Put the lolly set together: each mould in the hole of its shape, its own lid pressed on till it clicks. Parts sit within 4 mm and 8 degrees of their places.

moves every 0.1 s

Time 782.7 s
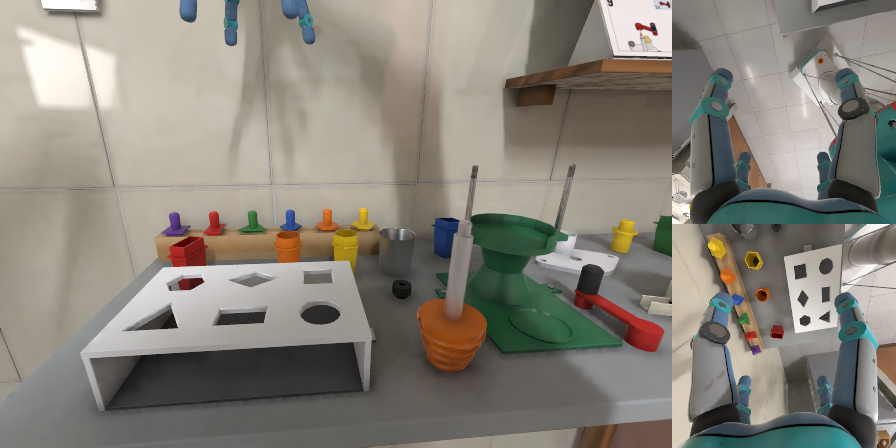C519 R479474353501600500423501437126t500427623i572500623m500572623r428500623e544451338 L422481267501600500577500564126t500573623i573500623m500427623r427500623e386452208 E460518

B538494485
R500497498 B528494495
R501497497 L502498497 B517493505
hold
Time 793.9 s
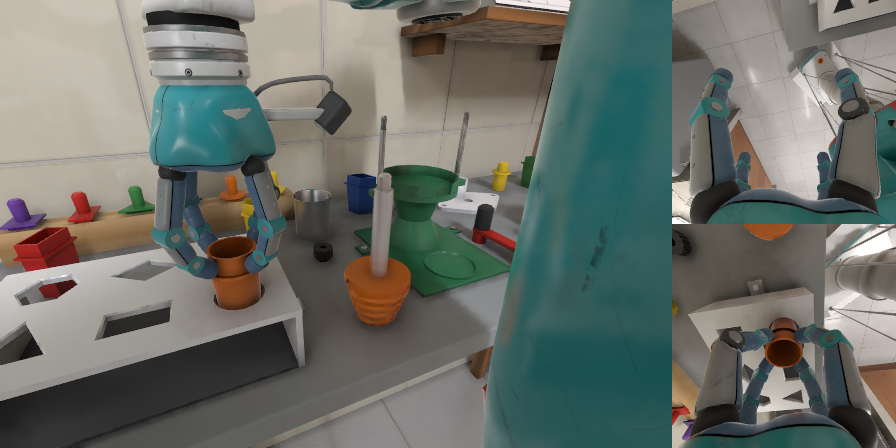C525 R480534307500600500448500414035t500476623i524500623m500524623r476500623e530473359 L415478244501600500556500583126t500573623i573500623m500427623r427500623e393449180 E444525

R501515499
R500513499
R500511500
R501509500
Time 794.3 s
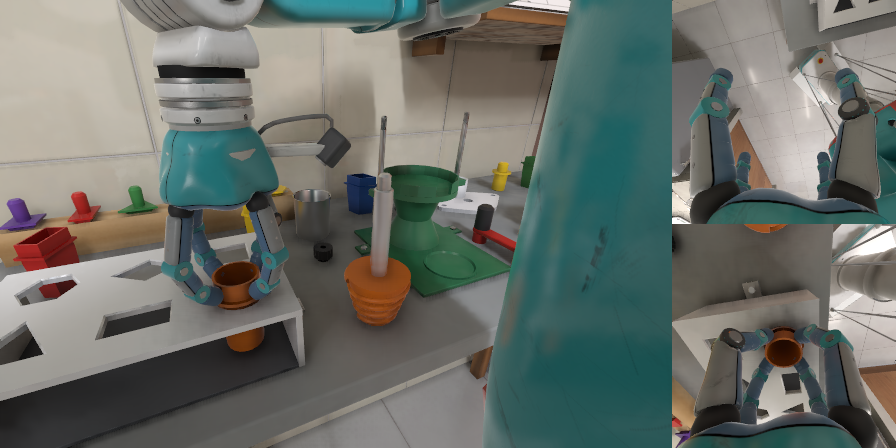C525 R480539307500600500448500414035t500476623i524500623m500524623r476500623e530477358 L415478244501600500556500583126t500573623i573500623m500427623r427500623e393449180 E444525

R501505500
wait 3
Rt500504499i493500498m500494498r506500498
Rt500499500i499500500m500499500r501500500
Rt500498500i501500500m500501500r499500500
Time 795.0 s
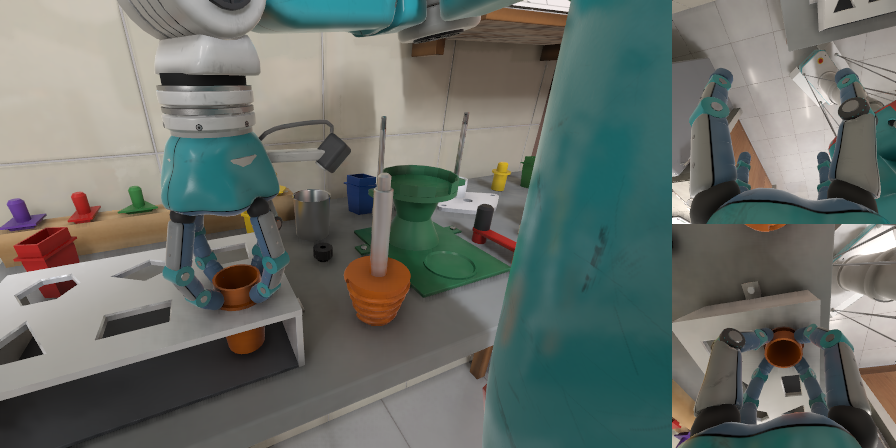C525 R480540307500600500448500414035t500475623i524500623m500524623r476500623e530477358 L415478244500600500556500583126t500573623i573500623m500427623r427500623e393449180 E444525

Rt500497500i503500500m500503500r497500500
Rt500497500i504500500m500504500r496500500
Rt500495500i506500500m500506500r494500500
Ri506500500
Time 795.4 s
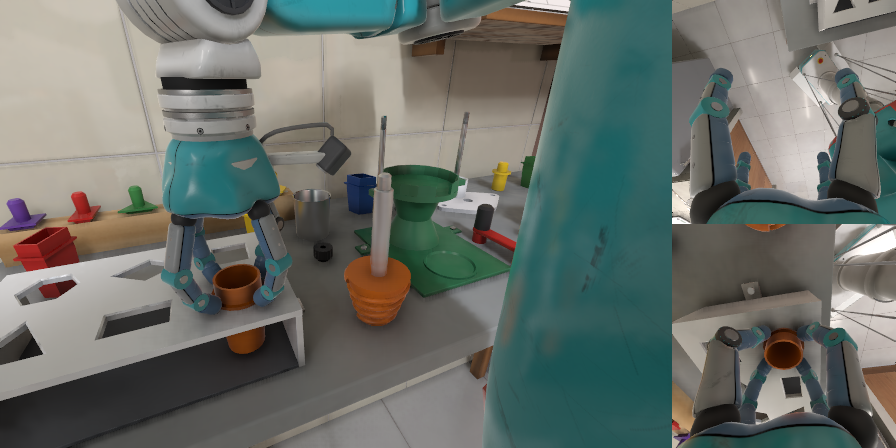C525 R480541307500600500448500414042t500472623i528500623m500527623r472500623e530478358 L415478244501600500556500583126t500573623i573500623m500427623r427500623e393449180 E444525

Ri504500500
Rm500502500
hold
R501493499t500497500i502500500m500503500r497500500
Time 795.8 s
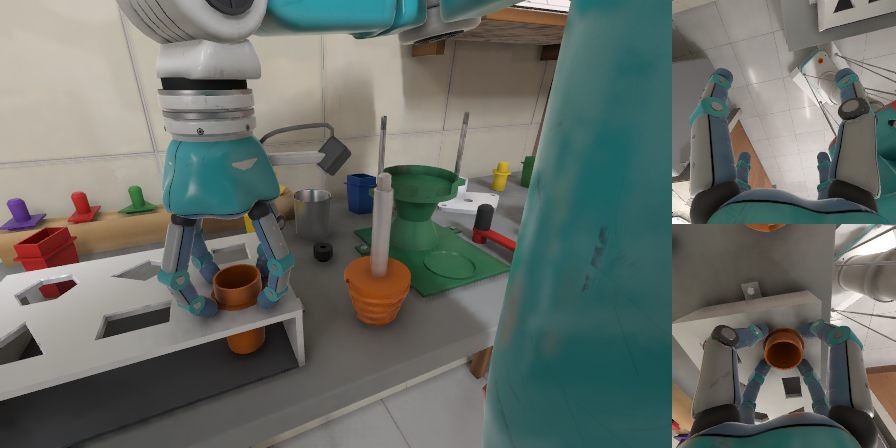C525 R480541307500600500448500414050t500468623i532500623m500532623r468500623e530478358 L415478244501600500556500583126t500573623i573500623m500427623r427500623e393449180 E444525

R501482499
R499476509
R497477526500501500500
R495483540500502500500
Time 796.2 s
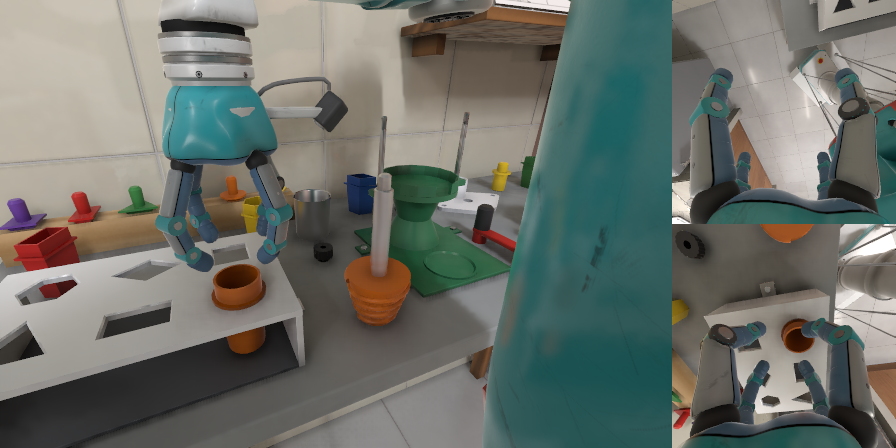C525 R479533312500600500448500415055t500466623i534500623m500534623r466500623e534472359 L415478244501600500556500583126t500573623i573500623m500427623r427500623e393449180 E444525

R493489548500502500500
R492493551500502500500
R492496552501502500500
R493498552501502501500
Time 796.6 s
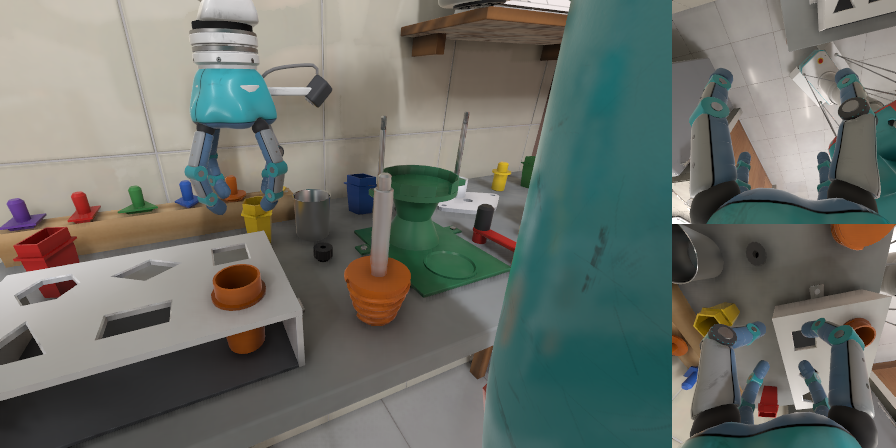C525 R476530337500600500445500417055t500465623i534500623m500534623r466500623e543469360 L415478244501600500556500583126t500573623i573500623m500427623r427500623e393449180 E444525

R493499551500502501500
R493500547500502500500
R494501541501502500500
R496502532
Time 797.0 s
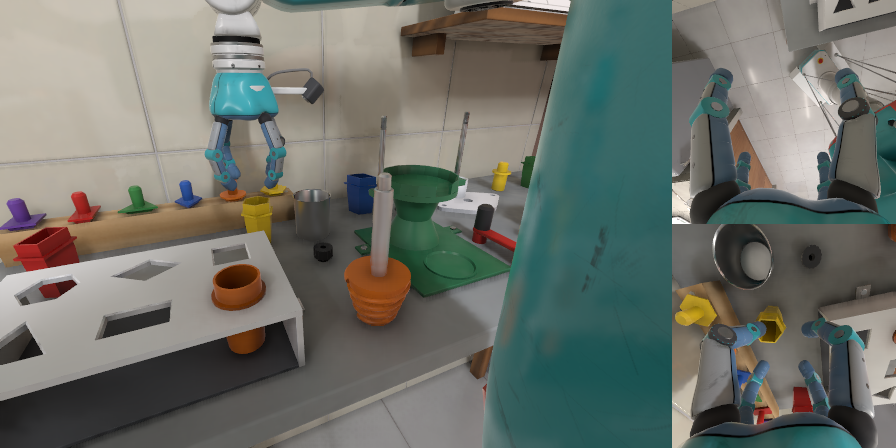C525 R473531356500600500442500418055t500465623i534500623m500534623r466500623e545469360 L415478244501600500556500583126t500573623i573500623m500427623r427500623e393449180 E444525

R498502522500501500500
R499502513500501500500
R499500505
hold
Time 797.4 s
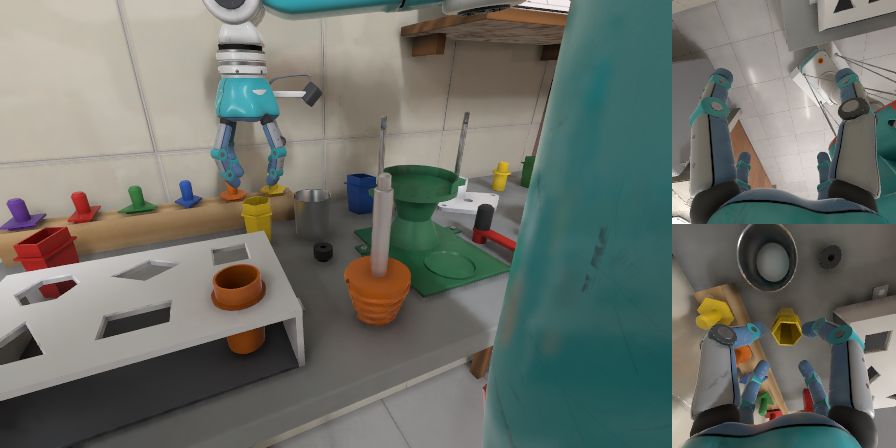C525 R472532361500600500442500419055t500465623i534500623m500534623r466500623e544470360 L415478244501600500556500583126t500573623i573500623m500427623r427500623e393449180 E444525

hold
hold
hold
R501506498500502500500e499499500
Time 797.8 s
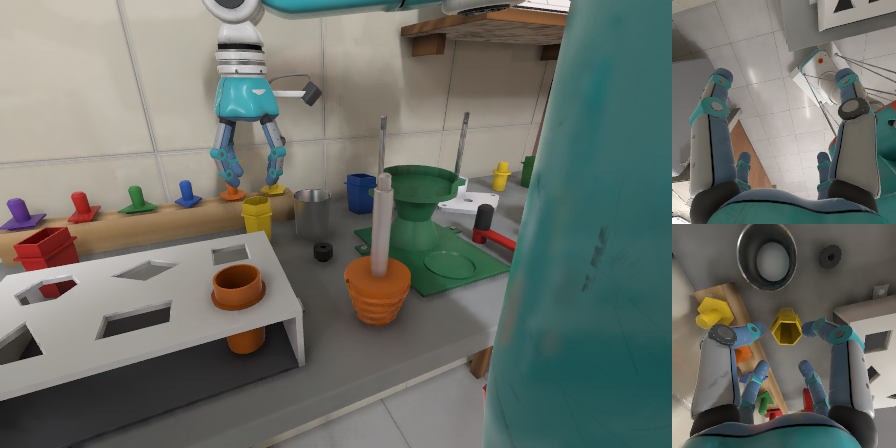C525 R472532361500600500442500419055t500465623i534500623m500534623r466500623e544470360 L415478244501600500556500583126t500573623i573500623m500427623r427500623e393449180 E444525

R500514497500503500500
R500519497500504501500
R500520497500504500500
R500516498
